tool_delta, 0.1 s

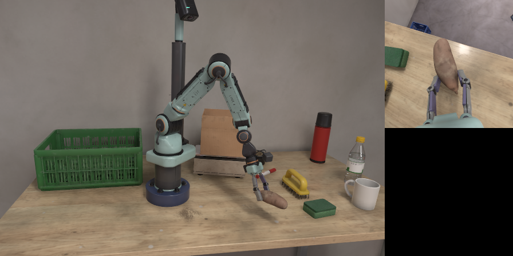R 252 450 833, 33 88 -35, -73 0 -68, 38. Camera 543, 1 27 96, 100 -3 0

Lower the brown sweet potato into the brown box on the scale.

R505500491500500500483
